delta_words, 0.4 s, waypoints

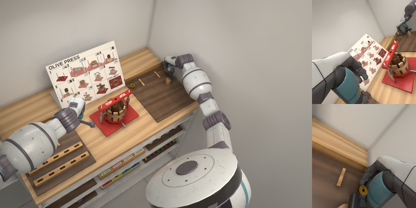R 298 1399 1296, 5 100 6, -40 -3 92, 27, tips 22 33 153, 34 79 155, 9 81 154. L -190 1172 743, -1 98 17, 4 17 -98, 35, tips 21 -30 154, 34 -85 155, 9 -86 154. Base. Camera 1430, 12 80 58, 99 -15 0

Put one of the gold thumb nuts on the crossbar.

R down 3 close 20t500504500i500495500m500493500 L right 0 close 1t500500500m500500500 B500500500
